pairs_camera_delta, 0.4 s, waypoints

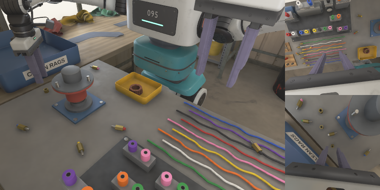R -387 -69 727, -2 78 62, 7 62 -78, 36. L 153 -44 396, -2 78 62, -77 -40 49, 56. Base. Camera 1326, 2 -79 -62

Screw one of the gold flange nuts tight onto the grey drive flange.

R: position x=-1 y=+45 z=+36 rotation rx=-0.1 ry=+1.7 rz=+1.5 | L: position x=+0 y=+0 z=+0 | base forward=+0 left=+0 turn_left=+0.0
